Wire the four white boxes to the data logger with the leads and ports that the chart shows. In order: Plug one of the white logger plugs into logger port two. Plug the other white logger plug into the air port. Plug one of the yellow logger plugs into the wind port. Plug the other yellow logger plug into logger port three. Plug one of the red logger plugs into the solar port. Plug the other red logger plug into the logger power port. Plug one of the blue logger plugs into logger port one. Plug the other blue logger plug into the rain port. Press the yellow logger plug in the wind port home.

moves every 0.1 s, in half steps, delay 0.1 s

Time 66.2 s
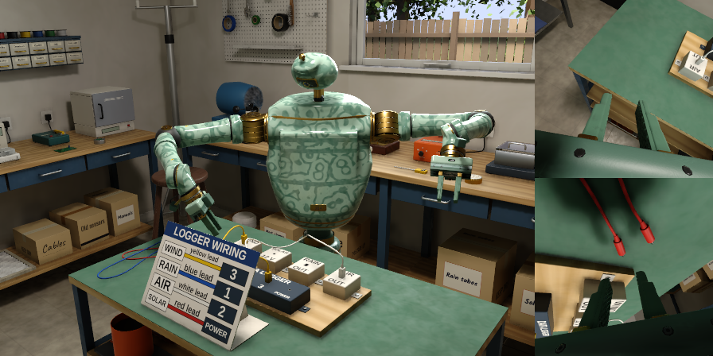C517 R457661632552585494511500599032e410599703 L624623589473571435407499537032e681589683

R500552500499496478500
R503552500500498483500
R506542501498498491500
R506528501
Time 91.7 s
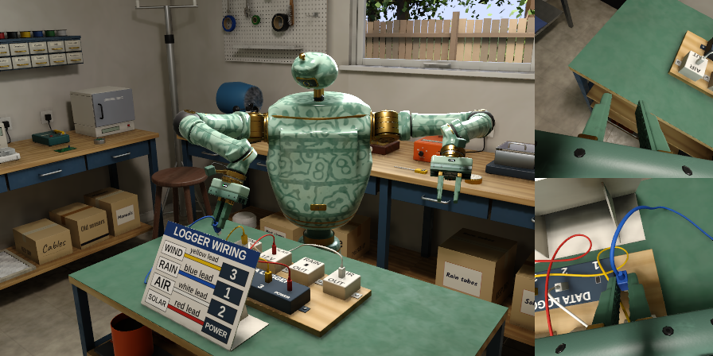C517 R463638587463583459424498565012e436579663 L624623589473571435407499537032e681588683

R526556461471500521500e549532462
R510550480481500514500e535518477
R501534492490500507500e519508489
R499518498495500504500e509502496
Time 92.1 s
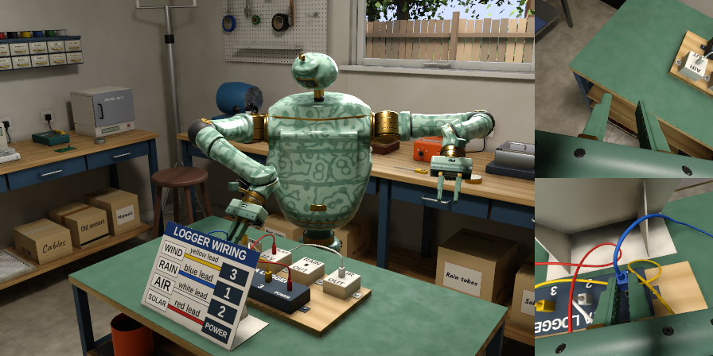C517 R470647576451566443424500565012e448584654 L624623589473571435407499537032e681589683

R498510501498500501500e503502498
R498500501
hold
hold
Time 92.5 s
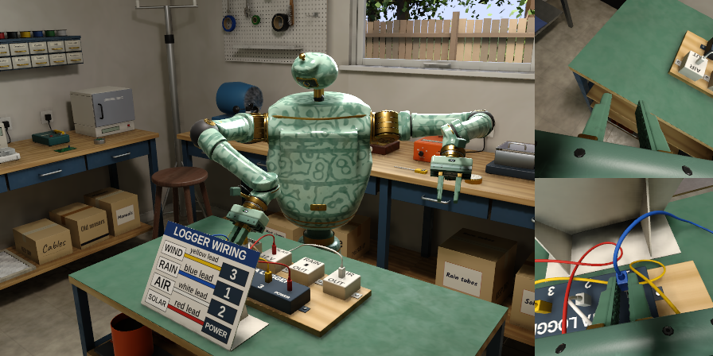C517 R470650576451564441424500565012e449584653 L624623589473571435407499537032e681589683

R500504503
R501512502
R501518502
R501522502
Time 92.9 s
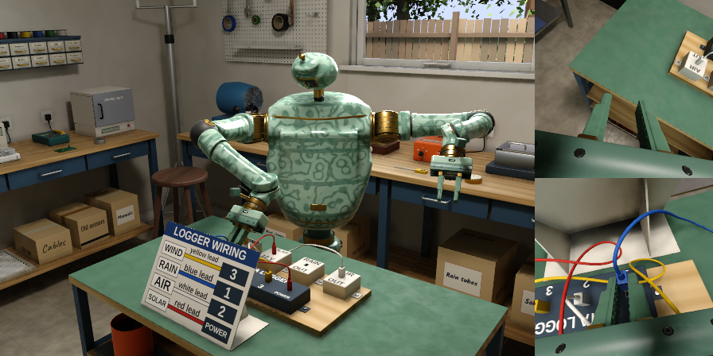C517 R470651576451564442424500565012e449585653 L624623589473571435407499537032e681589683

R501522502
R501520502
R500518500
R498520501
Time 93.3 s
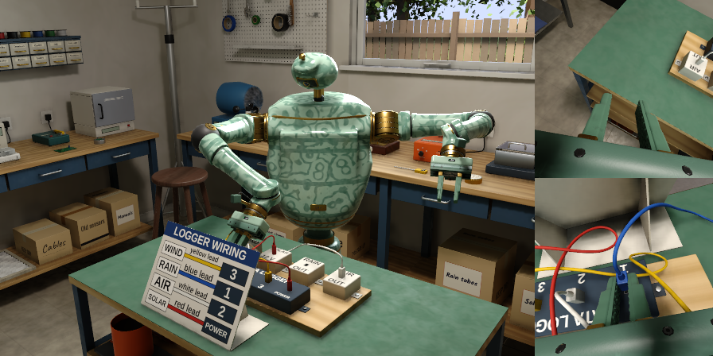C517 R470655576450564441424500565012e450588652 L624623589473571435407499537032e681589683

R499522498
R499524498
R499526498
R499522498
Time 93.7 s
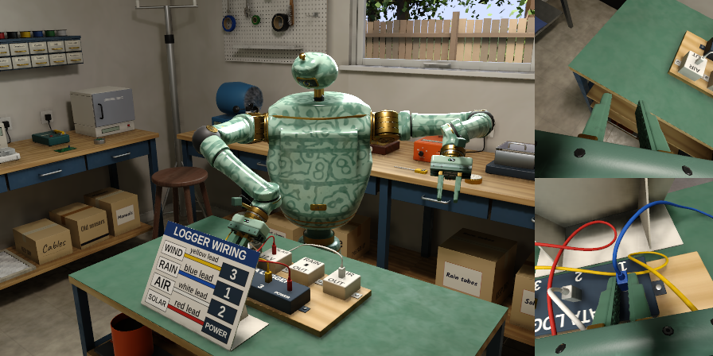C517 R470658576450563441424500565012e451590652 L624622589473571434407499537032e681589683

R499520498503500498500
R497518500
R497514500
R499508498
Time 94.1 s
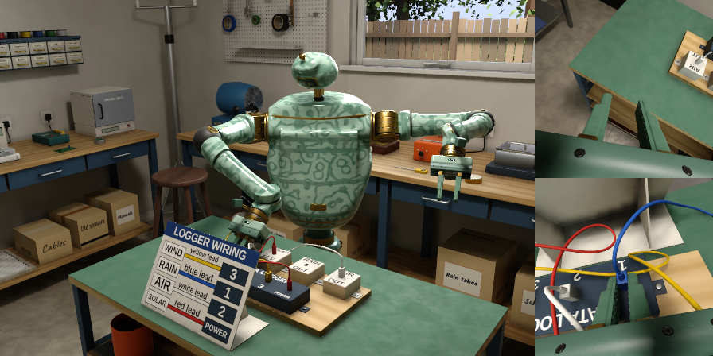C517 R470658576449563441424500565012e451590652 L624622589473571434407499537032e681589683

R499506498
hold
hold
R499502498
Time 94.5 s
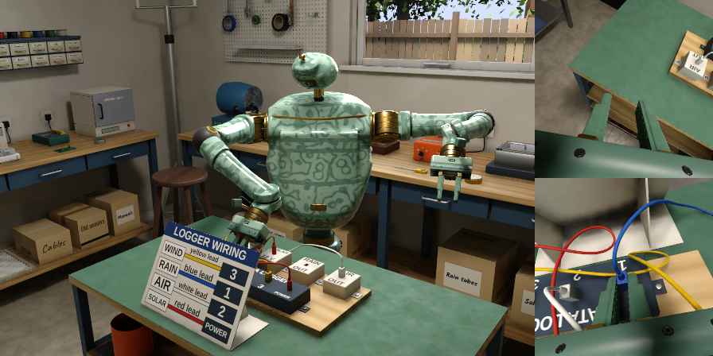C517 R470658576450564441424500565012e451590652 L624623589473571435407499537032e681589683

R499498498
R499496498502500499500
R499496498500500500520
R499496498500500500500
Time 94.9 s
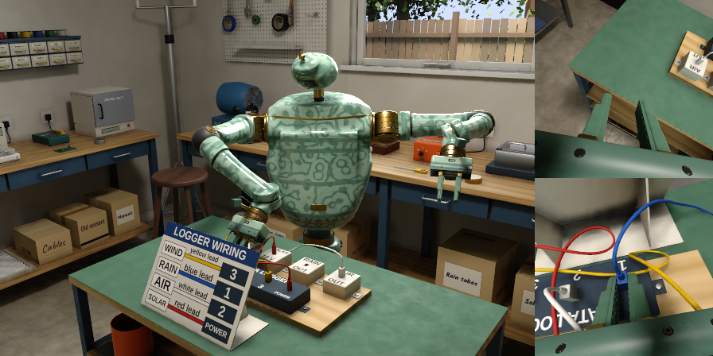C517 R470658576450565442424500565012e451590652 L624623589473571435407499537032e681589683

hold
hold
R501498502
R506494508
R511486515
